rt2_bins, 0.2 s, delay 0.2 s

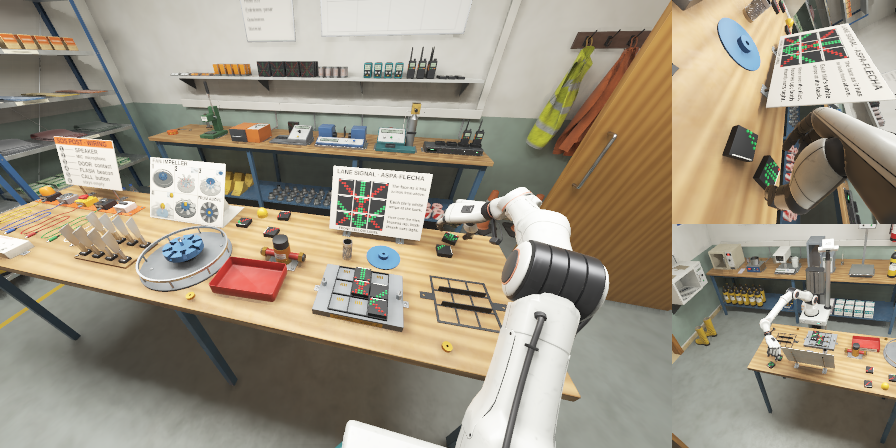R 853 -137 73, 44 -17 -88, 38 92 1, 47, tips 21 20 177, 21 113 178, 9 62 105, -14 57 94, -30 55 84. Base. Camera 28 175 656, 78 18 -59, 23 -97 0

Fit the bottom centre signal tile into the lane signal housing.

0 130 127 121 128 128 128 167 128 128 128 128 128 128 128 128 128 128 128 128 128 128 128 128 128 128
